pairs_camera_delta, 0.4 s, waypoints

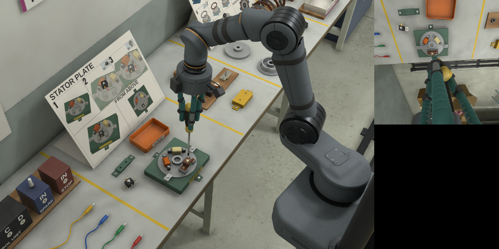R 9 -14 1430, -6 72 69, -9 -69 71, 37. Base. Camera 1274, 1 -68 -73

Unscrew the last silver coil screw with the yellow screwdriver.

position x=+5 y=+4 z=-3 rotation rx=-3.0 ry=+34.4 rz=+32.4 grip=-16 | base forward=+0 left=+0 turn_left=+0.0
